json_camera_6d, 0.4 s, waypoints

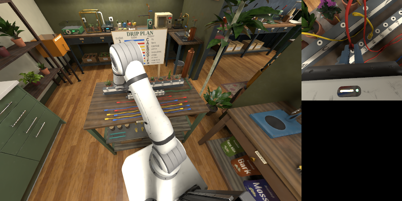R -162 -102 910, 26 7 96, 91 32 -27, 11. Base. Head -26 49. Camera 719, 0 -66 -75
{"arm": {"position": [-0.162, -0.102, 0.910], "rotation": [0.326, -0.945, -0.024, 0.908, 0.320, -0.271], "gripper": 0.011}, "base": [0.000, 0.000, 0.000], "head": [-0.461, 0.855]}

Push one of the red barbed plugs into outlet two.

{"arm": {"position": [-0.162, -0.100, 0.913], "rotation": [0.324, -0.946, -0.026, 0.909, 0.319, -0.268], "gripper": 0.000}, "base": [0.000, 0.000, 0.000], "head": [-0.461, 0.855]}
